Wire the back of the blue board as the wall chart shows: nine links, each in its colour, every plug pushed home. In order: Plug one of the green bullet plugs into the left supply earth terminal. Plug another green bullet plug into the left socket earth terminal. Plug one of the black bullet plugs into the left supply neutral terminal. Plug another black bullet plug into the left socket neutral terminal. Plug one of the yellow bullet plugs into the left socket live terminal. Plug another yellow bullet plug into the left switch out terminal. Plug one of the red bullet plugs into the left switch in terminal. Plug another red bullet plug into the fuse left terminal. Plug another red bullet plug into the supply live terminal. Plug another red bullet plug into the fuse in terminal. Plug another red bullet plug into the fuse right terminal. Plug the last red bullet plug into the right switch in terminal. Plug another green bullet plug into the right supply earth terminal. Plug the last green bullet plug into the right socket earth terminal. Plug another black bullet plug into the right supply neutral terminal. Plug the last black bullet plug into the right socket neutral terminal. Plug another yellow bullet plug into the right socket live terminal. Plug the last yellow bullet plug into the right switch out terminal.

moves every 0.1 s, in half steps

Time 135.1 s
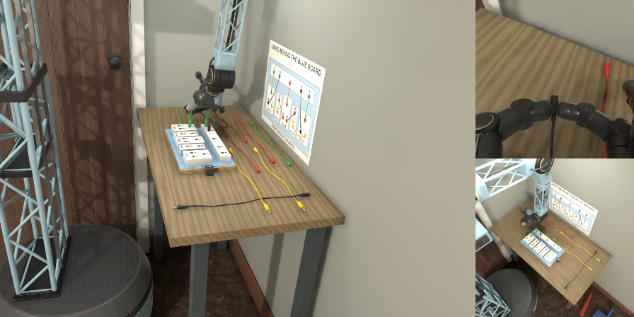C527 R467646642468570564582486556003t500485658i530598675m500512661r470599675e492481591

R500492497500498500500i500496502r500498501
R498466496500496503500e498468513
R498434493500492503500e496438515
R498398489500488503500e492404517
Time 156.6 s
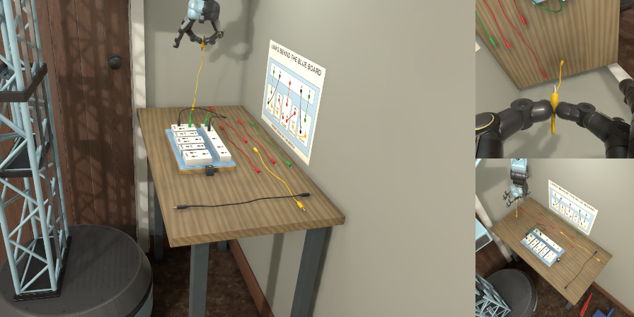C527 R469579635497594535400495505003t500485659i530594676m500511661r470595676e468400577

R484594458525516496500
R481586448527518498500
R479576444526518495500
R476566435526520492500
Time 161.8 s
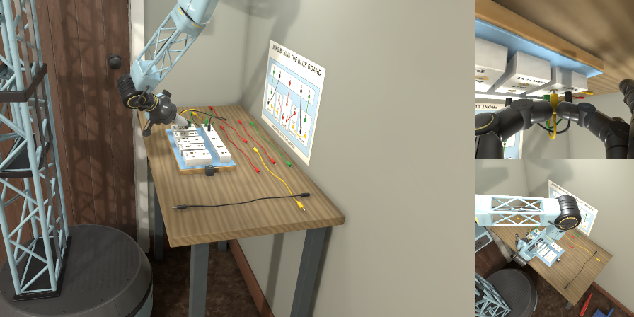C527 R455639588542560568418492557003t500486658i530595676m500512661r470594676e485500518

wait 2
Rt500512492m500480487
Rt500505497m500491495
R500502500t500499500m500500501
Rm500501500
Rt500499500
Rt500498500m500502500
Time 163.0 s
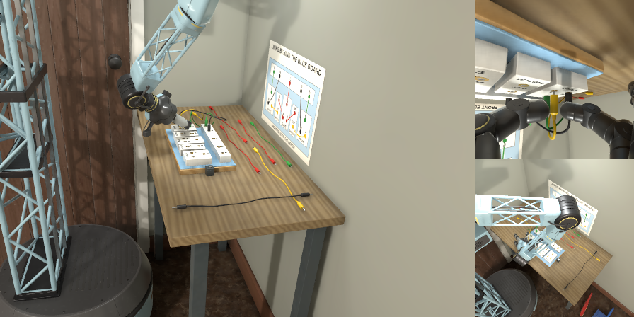C527 R455639588542560568418492557014t500481658i530609670m500517661r470607670e485501518

Ri500516489r500519487
Ri500507495r500513491
R500500500499500502500i500507495r500507494
R500494503484498508500i500506495r500504497
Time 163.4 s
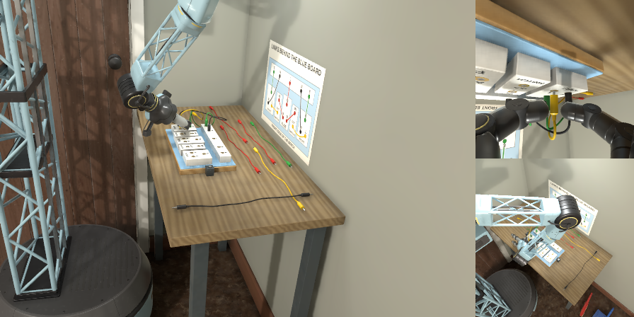C527 R455640588541562567418492557014t500480658i530618663m500518660r470623658e485500518

R502484504465494516500i500505495
R502480507454492521500i500505496r500501499e541394601
R501482508454492521500e534396611
R501482506458494519500
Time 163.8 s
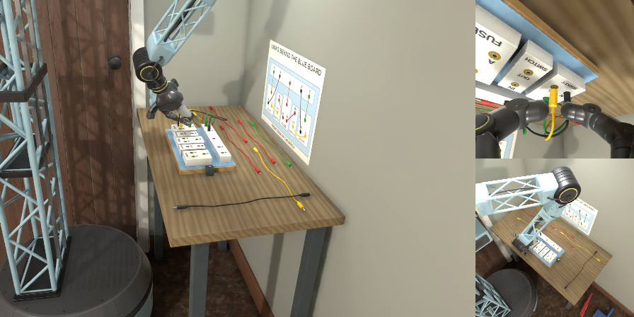C527 R455636588528584547416498554014t500480658i530621661m500518660r470622660e493482537

R502486504472496514500i500505496r500504497e514432578
Ri500504496e503470522
Ri500503497r500504496
Rr500501499
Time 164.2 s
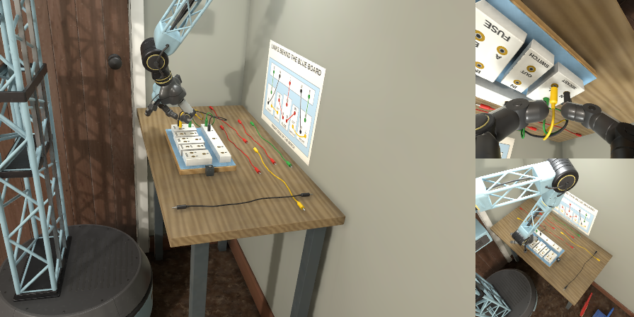C527 R455635588523589540415499553014t500480658i530624657m500518660r470625656e495473546

hold
hold
hold
R500500500
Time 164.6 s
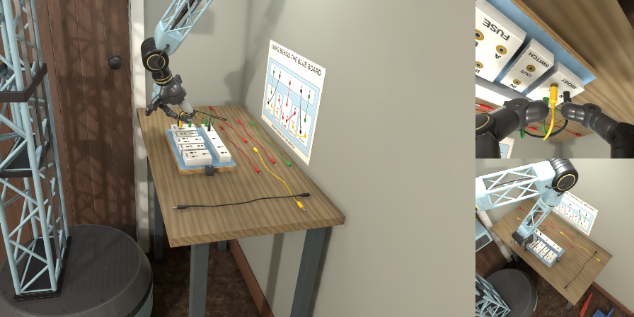C527 R455635588523589540415499553014t500480658i530625657m500518660r470625657e495473546

hold
hold
hold
Rt500501500m500499500
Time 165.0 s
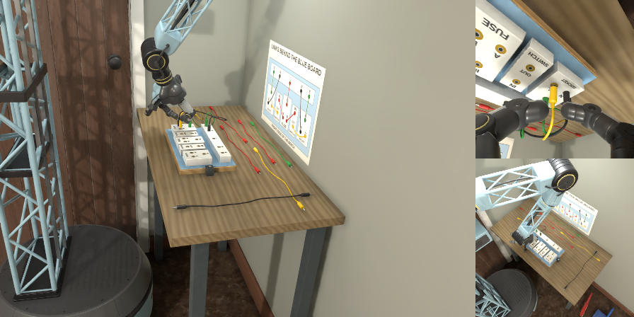C527 R455635588523589540415499553014t500480658i530625657m500518660r470625657e495473547

R498500499497500500500t500505500m500495500
hold
Rt500505500m500495500
Rt500504500m500495500
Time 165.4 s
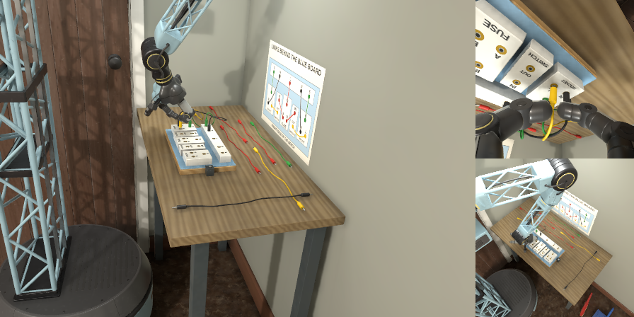C527 R455636588523589539415499553004t500485658i530625657m500513660r470625657e495473548

R500500500t500504500m500495500
R500504500t500504500m500495500
R500510500t500504500
R500514500t500501499i500499501m500497498
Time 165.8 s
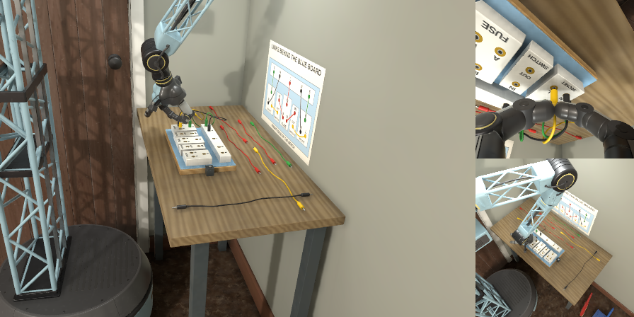C527 R455637588523589539415499553000t500488659i530625657m500510661r470625657e495474548

R500514500t500507495i500495504m500487492r500495504
R502518501t500505496i500493506m500489494r500493506
R502520501t500504498i500493506m500492496r500493506
Ri500493505m500491496r500493505
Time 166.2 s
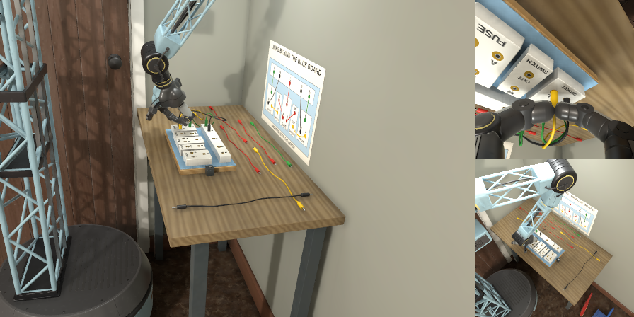C527 R455639588523589539415499553000t500487657i530618662m500510659r470618662e495476548

Rt500505498i500494504r500495504
hold
hold
R502504501t500502499m500496498
R500498500t500499500i500501499m500499500r500501499e498502489
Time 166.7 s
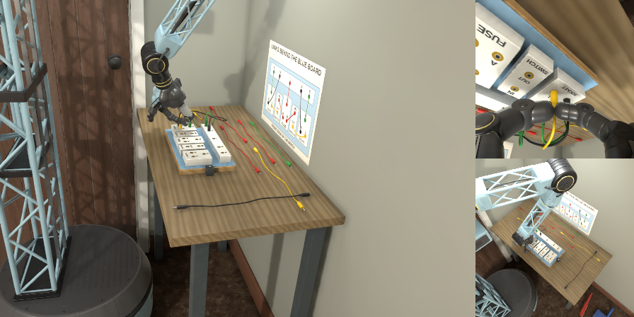C527 R455639588523589539415499553000t500487657i530613666m500509659r470614665e495476548

R491482488m500501500r500501499
R482460471t500499500
R466440445t500497500i500504497m500505500r500503497
R452428427499504502500t500494500i500506496m500507500r500506495
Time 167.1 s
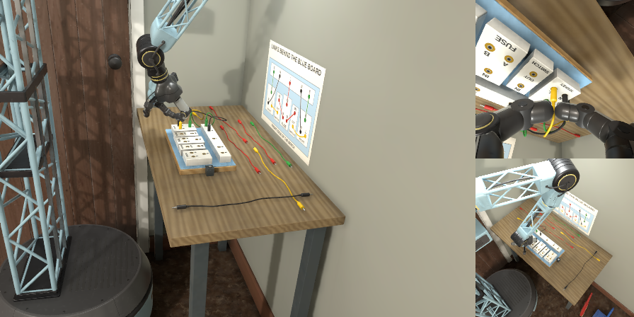C527 R451631582523589539415499553002t500486657i530614664m500511660r470615664e494470542

R460416440488512506500i500507495r500507494e489418482
R474408465479520512500t500496501i500506495m500504501r500507495
R486418492474524515500i500505496
R497442508471526518500r500502498
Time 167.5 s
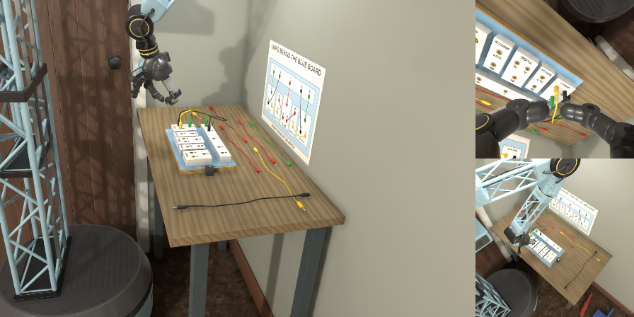C527 R444613573521595524422501563013t500481658i530622659m500516660r470624657e492449547

R504460515470526520500m500501500
R506466519469526522500r500501499
R506476522470526523500r500505496e462420637
R506484522474524525500r500505496e460436613
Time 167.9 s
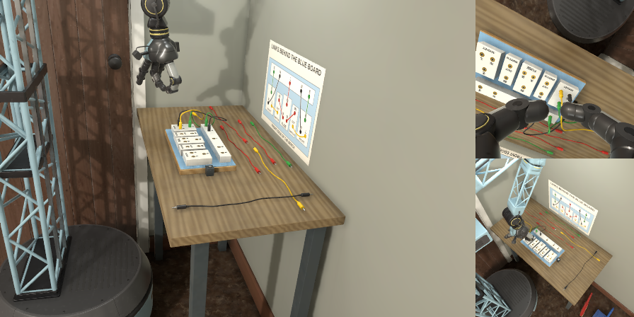C527 R445606575508600501435505576014t500480658i530624657m500517660r470622659e486431575

R507488518475524526500e457448613
R508490516478522523500e457462613
R506492519483518520500e461478601
R505494516487516518500e461488601
